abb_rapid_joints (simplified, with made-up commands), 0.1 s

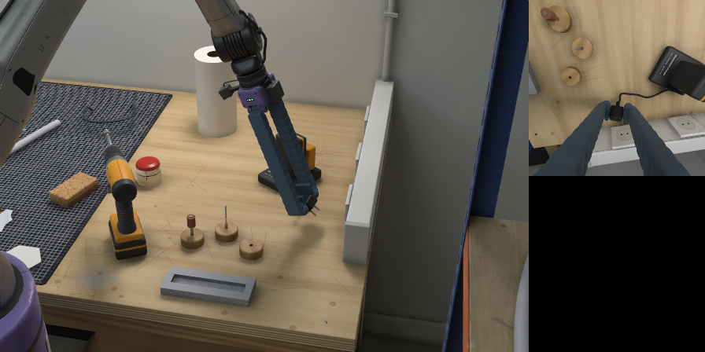R joints -17 43 106 -41 27 113, 791 109 85, 26 -23 -94, 85 52 11, 34. Torso joints 307. Camera -70 -1074 1106, 45 70 -55, 84 -54 0
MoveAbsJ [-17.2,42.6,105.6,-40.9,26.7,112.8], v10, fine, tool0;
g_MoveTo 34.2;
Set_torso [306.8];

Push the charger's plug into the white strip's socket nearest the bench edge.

MoveAbsJ [-21.2,43.8,107.5,-58.3,29.7,129.6], v800, fine, tool0;
g_MoveTo 0.0;
